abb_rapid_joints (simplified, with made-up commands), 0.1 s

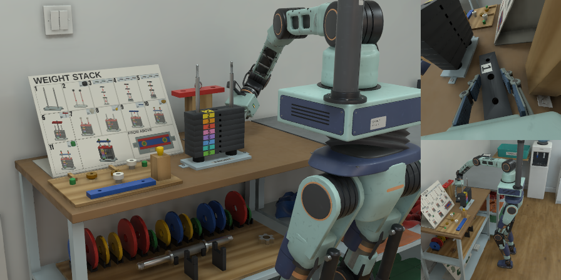R joints 20 88 -1 44 -139 -88 37, 571 -11 15, -23 76 -61, 96 29 -1, 55. Torso joints 428. Base. Camera -852 1012 502, 79 -55 -27, -57 -82 0
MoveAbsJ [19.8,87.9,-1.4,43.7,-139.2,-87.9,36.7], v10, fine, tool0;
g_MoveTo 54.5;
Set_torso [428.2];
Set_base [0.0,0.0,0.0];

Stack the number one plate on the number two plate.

MoveAbsJ [19.8,79.5,-1.6,55.1,-137.9,-85.3,34.7], v500, fine, tool0;
g_MoveTo 44.7;
